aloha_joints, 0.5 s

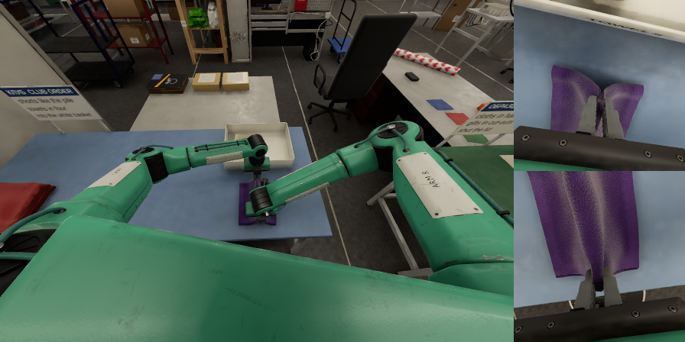R joints 79 5 -125 108 -124 63 -75, 388 45 85, 15 4 -99, 22 -98 -1, 11. L joints 55 25 -80 85 62 -83 73, 571 92 84, -5 -1 -100, 23 -97 0, 10. Torso joints 803. Base. Head 10 55. Camera 128 14 783, 56 10 -82, 17 -98 0
[0.966, 0.434, -1.397, 1.489, 1.076, -1.448, 1.273, 0.09, 1.385, 0.080, -2.173, 1.888, -2.165, 1.096, -1.305, 0.10, 0.803, 0.000, 0.000, 0.000, 0.176, 0.958]

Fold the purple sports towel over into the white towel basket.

[1.052, 0.469, -1.363, 1.616, 1.125, -1.551, 1.354, 0.06, 1.514, 0.112, -2.091, 2.010, -2.049, 1.161, -1.322, 0.05, 0.803, 0.000, 0.000, 0.000, 0.175, 0.958]
